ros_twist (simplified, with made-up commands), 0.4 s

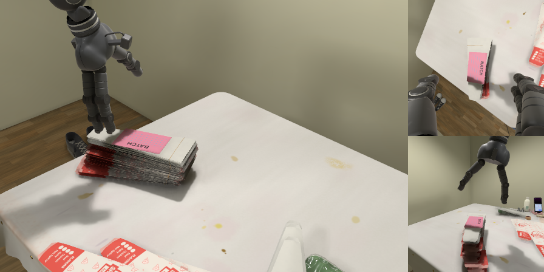R 640 -282 246, 31 -3 -95, -85 -45 -27, 152, tips 0 -93 176, 15 91 178, -15 91 178. Camera 142 -1059 731, 58 60 -55, 71 -70 0

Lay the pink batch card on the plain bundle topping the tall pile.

finished: true
